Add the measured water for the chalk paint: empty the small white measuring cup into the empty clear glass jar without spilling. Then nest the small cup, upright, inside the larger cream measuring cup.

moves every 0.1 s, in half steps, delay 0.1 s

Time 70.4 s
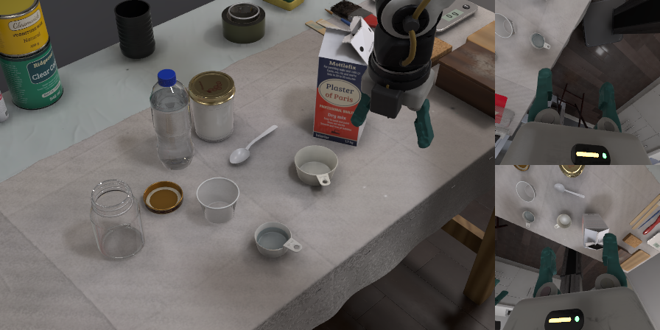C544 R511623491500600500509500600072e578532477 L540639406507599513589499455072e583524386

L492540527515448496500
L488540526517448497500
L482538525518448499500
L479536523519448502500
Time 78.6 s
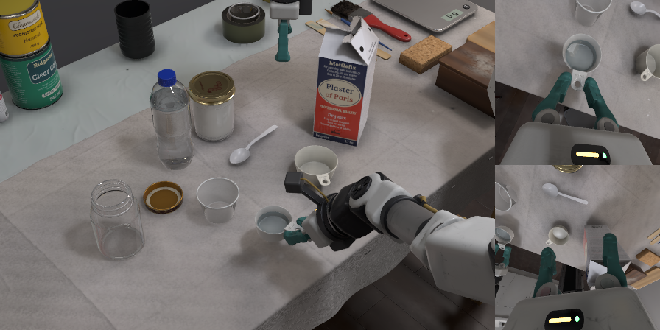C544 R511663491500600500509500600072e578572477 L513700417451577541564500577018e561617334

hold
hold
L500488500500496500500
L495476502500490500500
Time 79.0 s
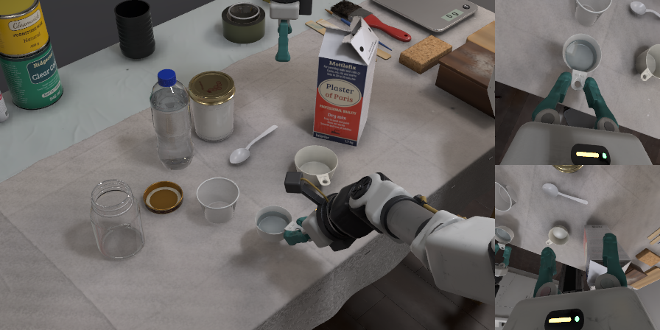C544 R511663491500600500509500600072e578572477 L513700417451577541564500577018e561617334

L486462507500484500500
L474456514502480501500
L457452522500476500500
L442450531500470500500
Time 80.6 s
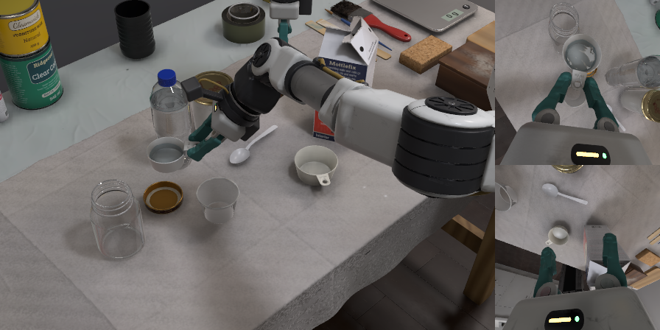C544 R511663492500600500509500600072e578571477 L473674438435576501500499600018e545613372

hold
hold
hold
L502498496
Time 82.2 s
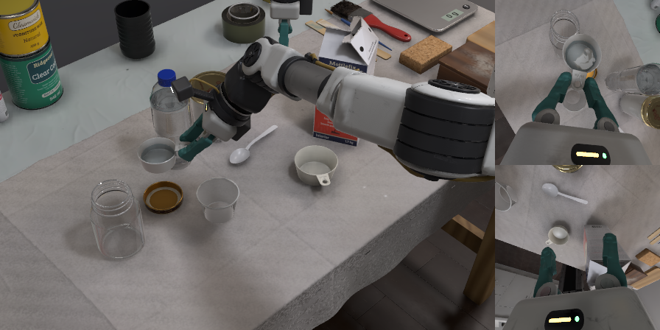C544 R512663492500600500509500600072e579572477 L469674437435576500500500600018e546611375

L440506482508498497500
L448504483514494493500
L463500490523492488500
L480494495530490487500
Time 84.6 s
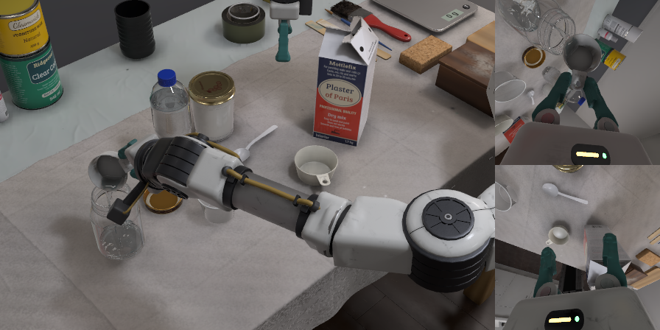C544 R511663491500600500509500600072e579572477 L451671427449555566454418533018e548637359

L503500488536488499500
L503500488535488500500
L503500488534488502500
L505500489532490501500
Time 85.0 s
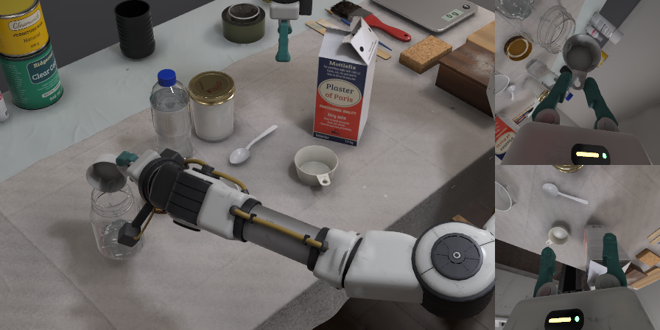C544 R511663491500600500509500600072e579572477 L451671425444539573451413509018e552646355

L507500490532490501500
L506500492528492502500
L503500493521492503500
L503500497513496501500
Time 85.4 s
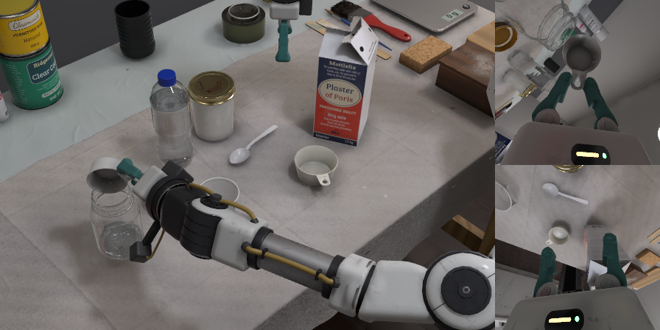C544 R511663491500600500509500600072e579572477 L451671423439522576452413486018e556655355

hold
hold
hold
hold
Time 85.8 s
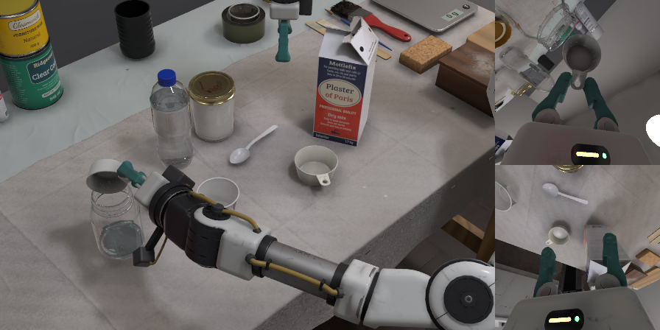C544 R511663491500600500509500600072e579572477 L451672423437518576452414481018e557658355

hold
L504496502
hold
hold
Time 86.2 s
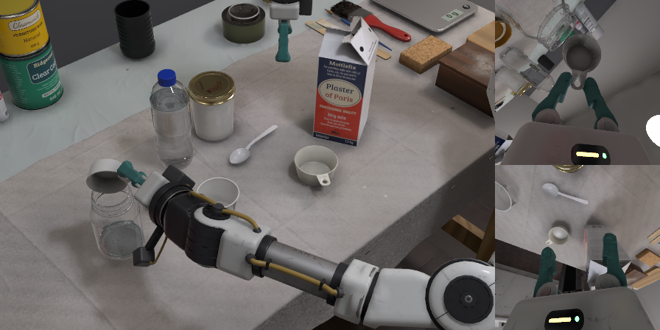C544 R511663491500600500509500600072e579572477 L451672423437518576452414481018e557658355

hold
L503496503491502500500
L502494505483506499500
L502490510472510498500
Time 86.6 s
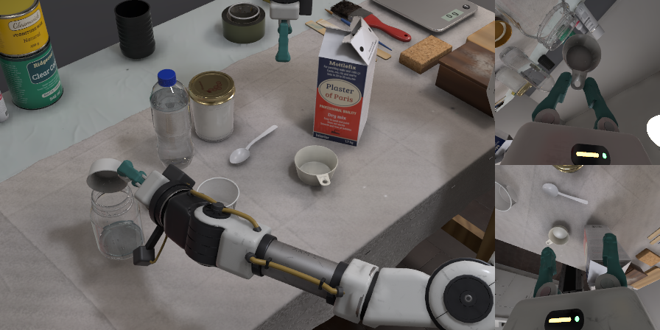C544 R511663491500600500509500600072e579572477 L451672423437519576452414482018e557657355

L501486512463512499500
L502482514456514500500
L502480514452516500500
L503478517451516502500
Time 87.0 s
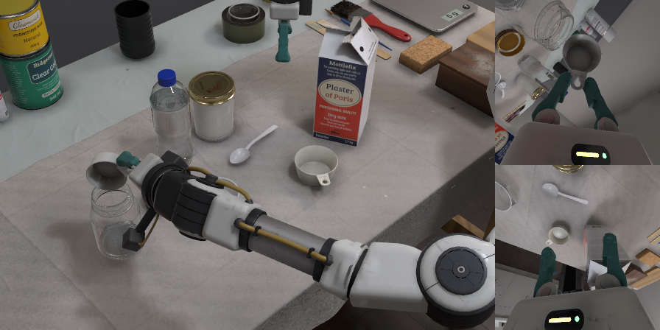C544 R511663491500600500509500600072e579572477 L451670425443537574452413506018e552646355

L508476517451516502500
L529476519452516505500
L550478520453518507500
L574484520455520508500
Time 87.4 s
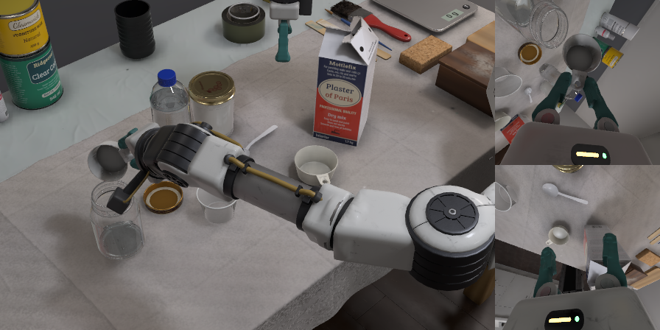C544 R511663491500600500509500600072e579572477 L452666429450559564456420540018e548632358

L589492522455522508500
L598502522455522508500
L599510523456522511500
L602520522457522513500
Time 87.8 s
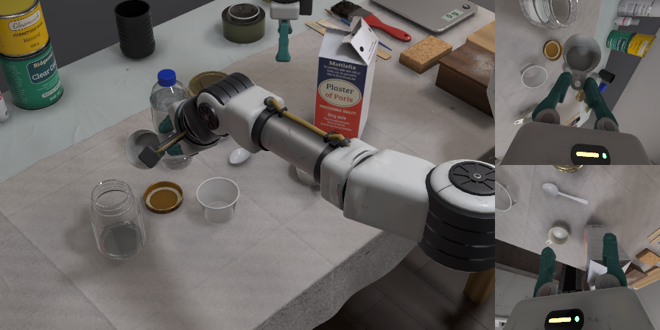C544 R512663491500600500509500600072e579572477 L468664433453574549468434569018e549618354

L601528524457522513500e507452508
L602540522458524516500
L600548521459524517500
L601556519461526518500
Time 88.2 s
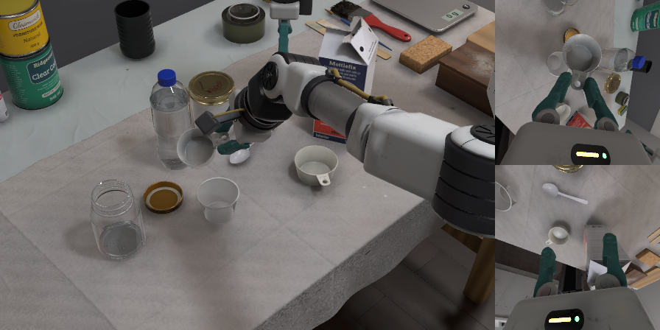C544 R511663491500600500509500600072e578572477 L487670437451581532486456589018e551607355

L603560520460526519500
L604564518462526520500
L604564518466526522500
L597558518474524519500
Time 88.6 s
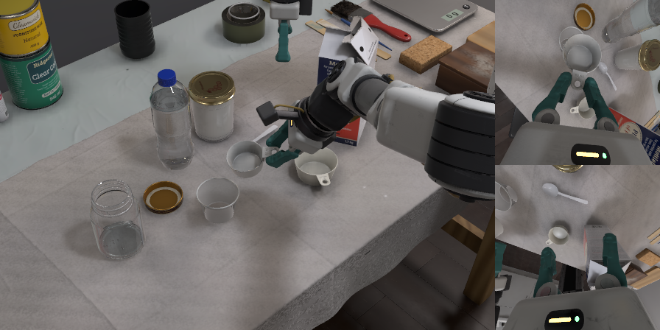C544 R511663491500600500509500600072e578572477 L507682441444581520507481598018e550603362

L587550515479522517500
L567538508486516511500
L548528506490512507500
L525514503
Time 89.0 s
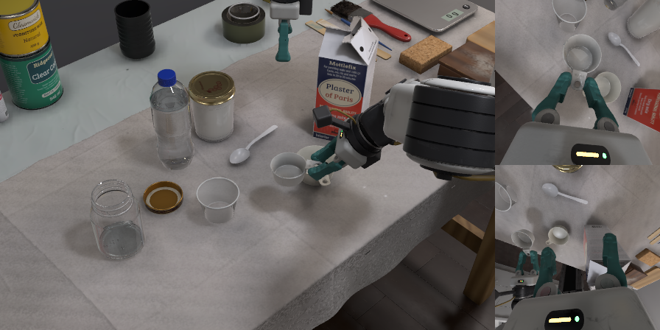C544 R511663492500600500509500600072e578572477 L524692444438576517523498597018e547607372

hold
hold
hold
hold
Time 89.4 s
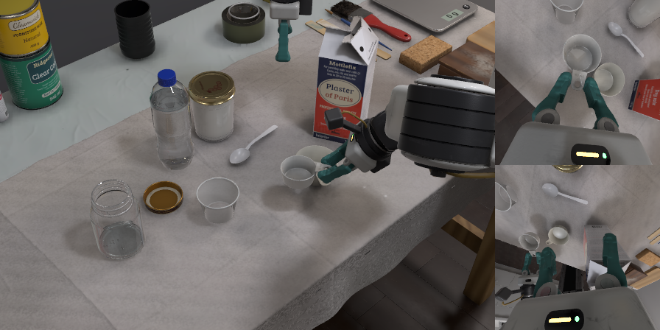C544 R511663492500600500509500600072e578572477 L527694445437576517526500597018e546608374

hold
L502500496
hold
hold
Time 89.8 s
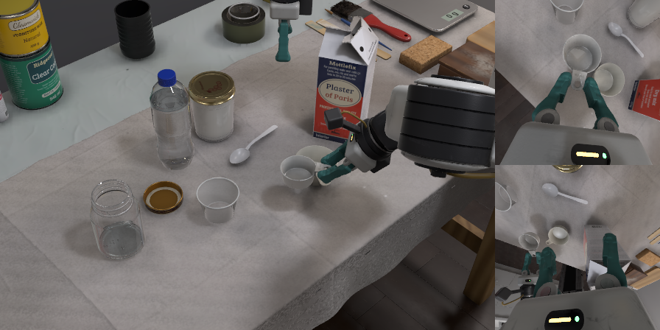C544 R511663492500600500509500600072e578572477 L527694444437576517525500597018e546608374

hold
L508500512
L516500527
L526502545
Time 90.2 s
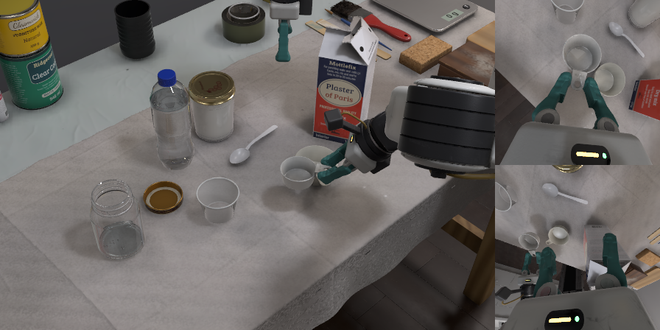C544 R511663491500600500509500600072e578572477 L527694445437576517525500597018e546608374

L532502556
L536506562
L534510561
L531524549
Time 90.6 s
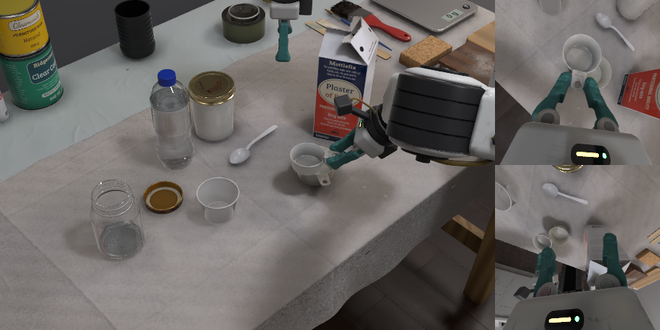C544 R511663492500600500509500600072e578572477 L532695455437576516525500597018e546612384

L524536535
L514538517
L506536505
L503530499
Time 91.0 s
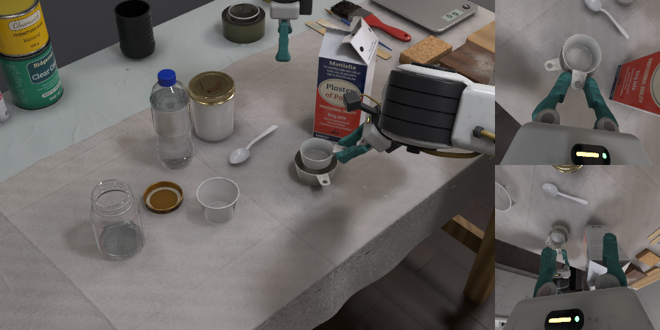C544 R511663492500600500509500600072e578572477 L537702464437576516525500597018e546619394

L501526498
L499522497
L499518497
L501510498
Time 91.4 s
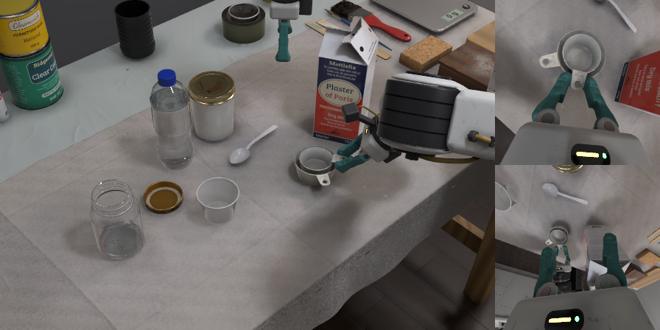C544 R511663492500600500509500600072e578572477 L537708464437576516525500597018e546623395

hold
hold
hold
hold
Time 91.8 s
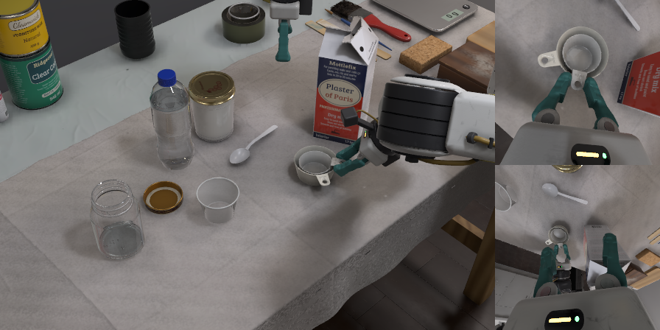C544 R511663492500600500509500600072e578572477 L536709464437576517525500597018e546624396

hold
hold
hold
hold
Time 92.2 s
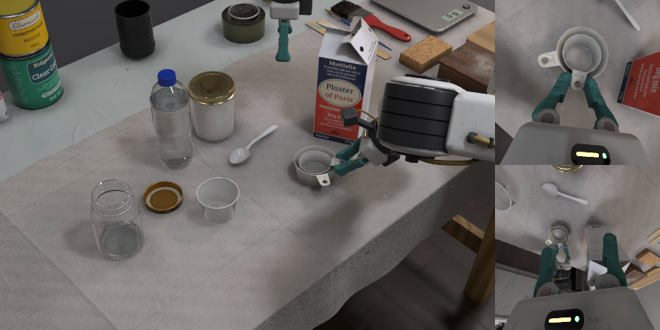C544 R511663492500600500509500600072e578572477 L536709464437576517525500597018e546624396

hold
hold
hold
hold
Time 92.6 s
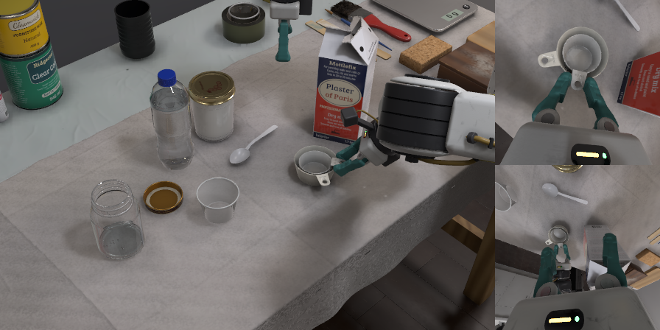C544 R511663492500600500509500600072e578572477 L536709464437576517525500597018e546624396

hold
hold
hold
hold
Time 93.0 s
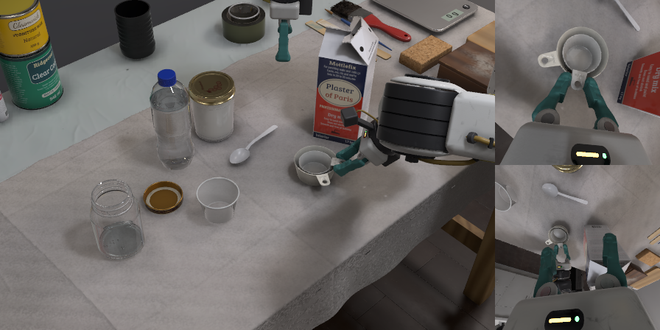C544 R511663492500600500509500600072e578572477 L536709464437576517525500597018e546624396

hold
hold
L501500498500500500518
hold
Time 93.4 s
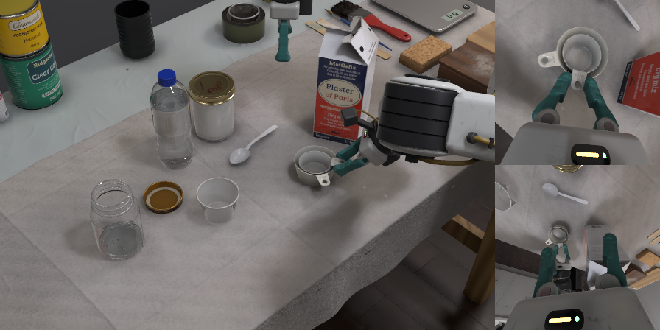C544 R511663492500600500509500600072e578572477 L536709464437576517525500597018e546624396

hold
hold
hold
hold
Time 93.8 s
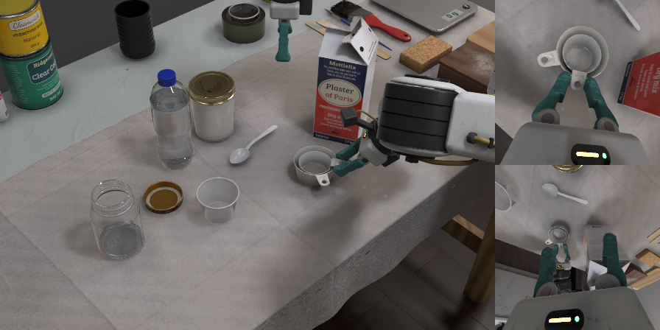C544 R511663492500600500509500600072e578572477 L536709464437576517525500597028e546624396

L503490499
L503472499
L509452495
L523438493
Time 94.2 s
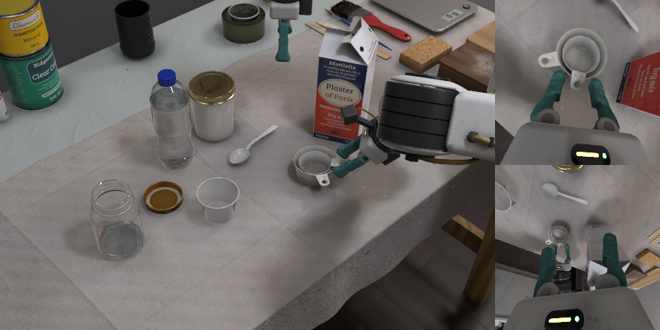C544 R511663492500600500509500600072e578572477 L536707464437576517525500597036e546622395

L541438488500500500536
L558450484
L563464482
L552478486
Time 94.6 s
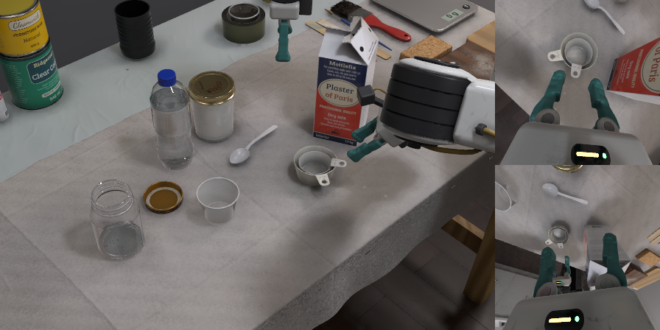C544 R511663492500600500509500600072e578572477 L543696462438576517526499597037e546615393

L535488491
hold
L506498496
hold
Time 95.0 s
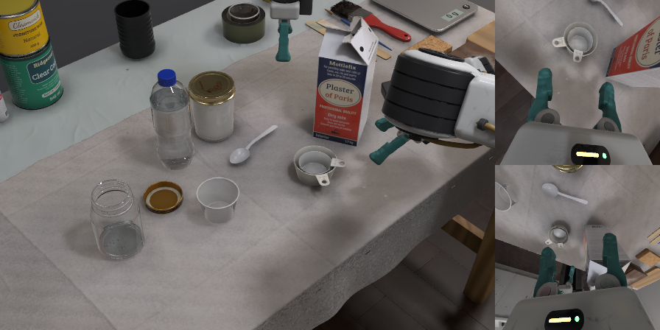C544 R511663492500600500509500600072e578572477 L551693460437576517526500597072e547614394

hold
L503498499
hold
hold
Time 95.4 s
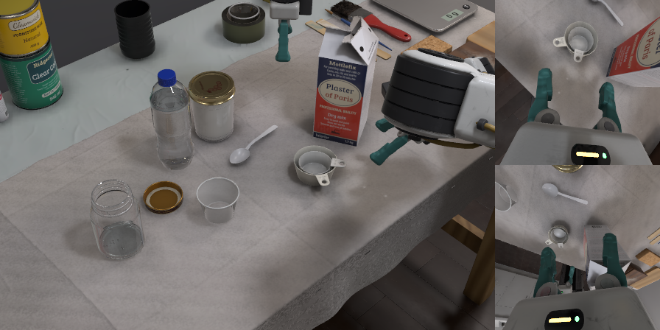C544 R511663492500600500509500600072e578572477 L551693460437576517526500597072e547614394

hold
hold
hold
hold
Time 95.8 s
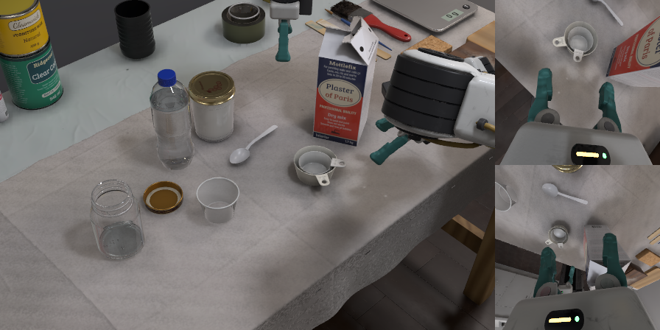C544 R511663492500600500509500600072e578572477 L551693460437576517526500597072e547614394

hold
hold
hold
hold
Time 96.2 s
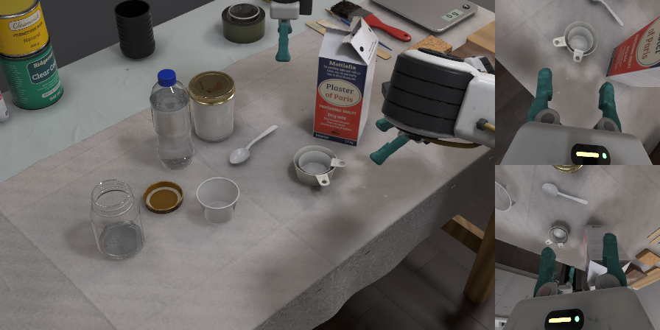C544 R511663492500600500509500600072e578572477 L551693460437576517526500597072e547614394

hold
hold
hold
hold
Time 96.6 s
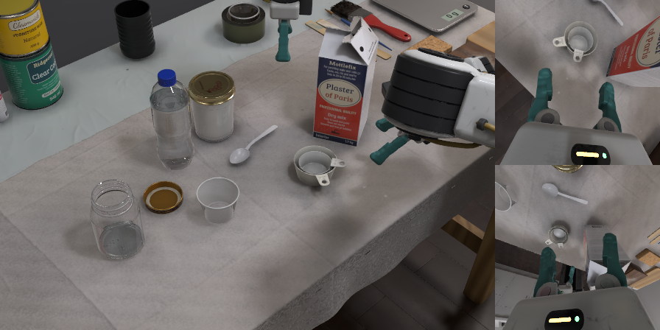C544 R511663492500600500509500600072e578572477 L551693460437576517526500597072e547614394

done
